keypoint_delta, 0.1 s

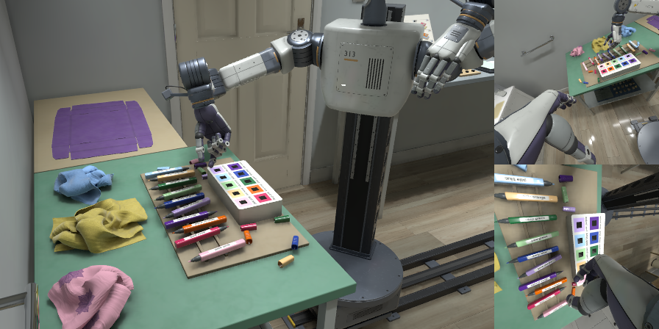R -105 499 1021, -6 65 -76, 51 68 54, 15, tips 15 26 125, 15 68 126, 6 44 74, -10 40 66, -21 39 59. L 434 294 1011, 0 98 21, 79 -12 59, 96, tips 15 12 123, 21 -106 124, 4 -106 125, -13 -107 122, -28 -104 102. Base. Camera 1456, 0 45 89, 100 0 0

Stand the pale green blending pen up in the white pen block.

R498503499479507509493508509t500500500i500501500m500500499r500500499l500500500 B500500500
